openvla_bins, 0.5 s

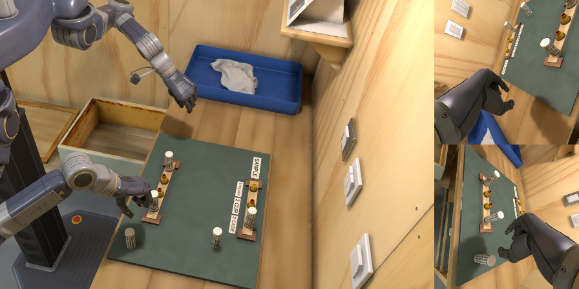R -215 176 1024, 11 83 55, 72 -45 53, 21, tips 15 21 124, 15 72 125, 6 43 74, -10 40 66, -21 39 59. L -110 -126 1285, 13 51 85, -73 -54 43, 11, tips 15 -29 124, 15 -65 125, 7 -43 74, -9 -40 66, -22 -39 60. Base. Camera 996, 10 -70 -71

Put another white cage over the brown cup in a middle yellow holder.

112 161 114 125 141 142 56 128 128 128 128 128 128 128 128 128 128 128 128 128 128 128 128 128 128 128 128 128 29 128 128 128 128 128 128 128 128 128 128 128 128 128 128 128 128 128 128
